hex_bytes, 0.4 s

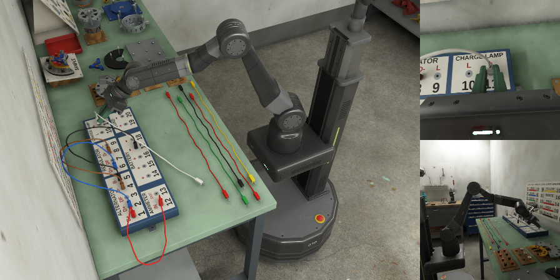R -423 1077 1097, -66 69 -30, -41 0 91, 11. Base. Camera 1146, -1 74 67, 100 1 0

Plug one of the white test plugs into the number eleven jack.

7987FC87D8057DC7FEFFF800800800
